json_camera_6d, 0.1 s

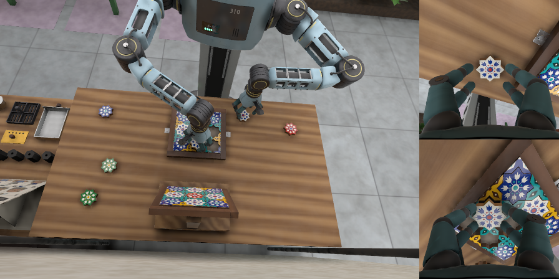R -47 9 930, -8 41 91, -68 -69 25, 39, tips 19 -27 130, 19 28 131, -19 28 131, -19 -27 131. L 154 -124 1006, -8 42 91, -94 27 -21, 52, tips 19 34 131, 19 -34 131, -19 -34 131, -19 34 131. Base. Camera 897, 8 -42 -91
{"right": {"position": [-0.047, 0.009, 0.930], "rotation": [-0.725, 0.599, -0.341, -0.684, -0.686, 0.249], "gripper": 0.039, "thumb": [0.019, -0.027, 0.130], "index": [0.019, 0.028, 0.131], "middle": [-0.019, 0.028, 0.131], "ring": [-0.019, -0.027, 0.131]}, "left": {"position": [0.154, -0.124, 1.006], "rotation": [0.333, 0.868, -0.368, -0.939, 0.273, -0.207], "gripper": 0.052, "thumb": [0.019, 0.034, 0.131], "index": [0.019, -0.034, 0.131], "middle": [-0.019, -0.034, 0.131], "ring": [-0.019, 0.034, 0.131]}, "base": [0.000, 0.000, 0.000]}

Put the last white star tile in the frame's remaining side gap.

{"right": {"position": [-0.049, 0.009, 0.930], "rotation": [-0.725, 0.599, -0.341, -0.684, -0.686, 0.249], "gripper": 0.024, "thumb": [0.019, -0.017, 0.128], "index": [0.019, 0.011, 0.126], "middle": [-0.019, 0.011, 0.126], "ring": [-0.019, -0.012, 0.127]}, "left": {"position": [0.153, -0.124, 1.006], "rotation": [0.333, 0.868, -0.369, -0.940, 0.273, -0.206], "gripper": 0.053, "thumb": [0.019, 0.034, 0.131], "index": [0.019, -0.034, 0.131], "middle": [-0.019, -0.034, 0.131], "ring": [-0.019, 0.034, 0.131]}, "base": [0.000, 0.000, 0.000]}
